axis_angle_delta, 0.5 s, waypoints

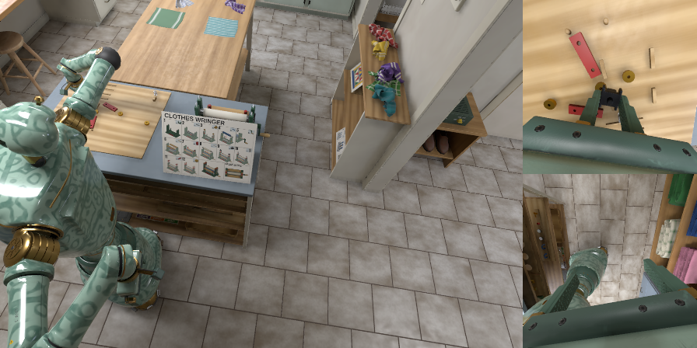R 341 -332 273, 0 0 -100, 0 -100 0, 110. L -55 642 80, 0 -1 -100, -76 65 0, 31. Base. Camera 600 -567 1219, 14 53 -84, 99 -12 9

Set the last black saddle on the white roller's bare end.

right position: 0.0 0.0 0.0
left position: 11.5 -2.4 3.6; rotation: 0.00 -0.01 -1.00 31.5; gripper: 0.0
base: 0.0 0.0 0.0
